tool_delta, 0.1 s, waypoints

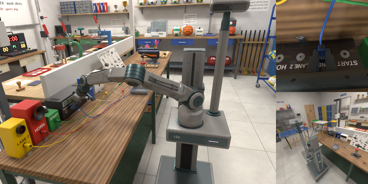R -441 557 1109, -53 83 15, -26 1 -97, 13. Base. Camera 618, -1 39 92, 100 4 0

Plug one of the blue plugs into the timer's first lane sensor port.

R490501507500500500487 B500500500
